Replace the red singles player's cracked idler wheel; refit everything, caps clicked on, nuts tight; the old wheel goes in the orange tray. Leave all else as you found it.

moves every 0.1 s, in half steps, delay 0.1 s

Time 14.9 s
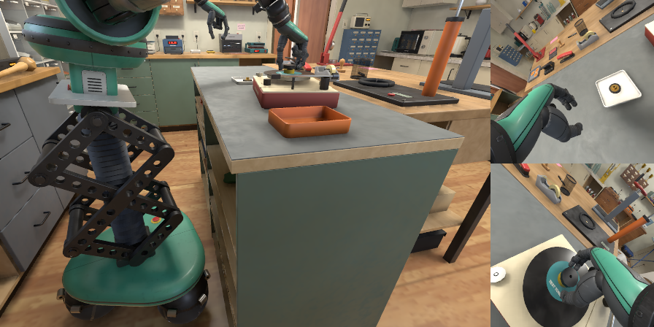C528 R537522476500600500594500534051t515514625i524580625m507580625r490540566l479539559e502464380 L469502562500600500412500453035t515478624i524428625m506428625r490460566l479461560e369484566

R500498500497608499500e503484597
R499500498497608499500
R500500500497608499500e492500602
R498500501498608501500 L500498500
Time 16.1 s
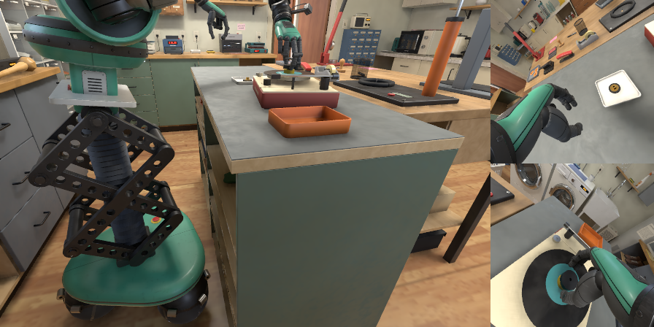C528 R537522476500600500526500403051t515514625i524580625m507580625r490540566l479539559e498463423 L470502562500600500412500453035t515478624i524428625m506428625r490460566l479461560e369484566

Rt500505499i500495500
Rt500505500m500496501
R500500500500498500500t500504500i500496500m500496500
Rt500499500i500496500m500495500
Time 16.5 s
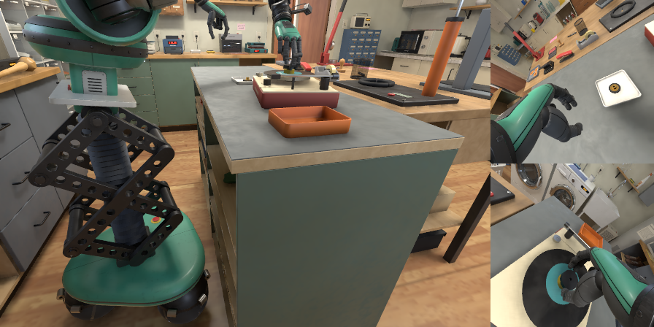C528 R537522476500600500526500403042t515518624i524575625m507576625r490540566l479539559e498463423 L469502562500600500412500453035t515478624i524428625m506428625r490460566l479461560e369484566

R500500500500498500500i500496500m500495500
Ri500496500m500495500
R499498498500492500500i500496500m500495500
R499498498500458500500i500496500m500495500e505476472
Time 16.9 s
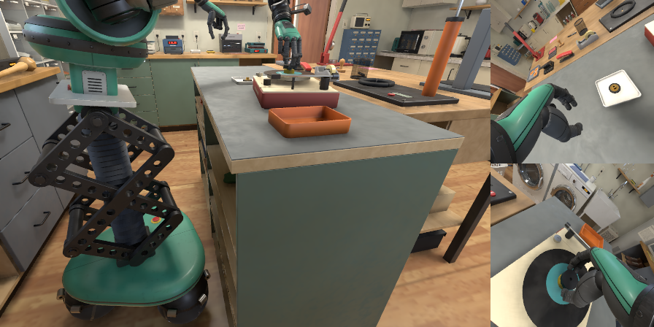C528 R538522476500600500527500404038t515517624i524571625m506570625r490540566l479539559e498463423 L469502562500600500412500453035t515478624i524428625m506428625r490460566l479461560e369484566

R500500500500420500500t500501500i500501500m500499500
R499498498501398502500t500512499i499497499m500496498r500500499l500501499e510462426
R499500498501392502500t501523496i499492498m499491496r500500497l500500498
R499500498500390500500t501529493i499487497m499487495l501500497
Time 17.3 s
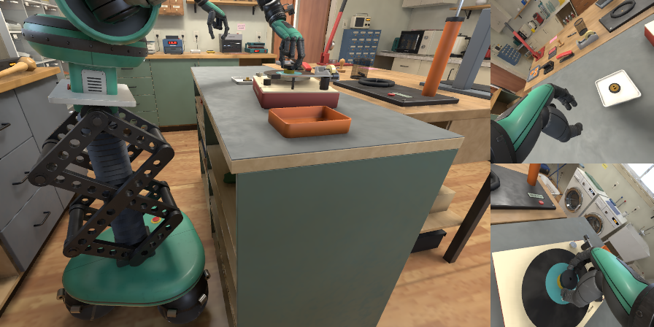C528 R537522476500600500575500434035t516519624i523569625m506568625r490540566l479539559e500457413 L469502562500600500412500453035t515478624i524428625m506428625r490460566l479461560e369484566

R499500498500390500500t501528492r500500497l501501497e504490400
R499500498501390502500t501528492i498485497m500485495r500500497l501501497
R499500498503392501500t500528492i498485496r500500497e500516401
R499500498503392501500t500527492r500500497l500500498
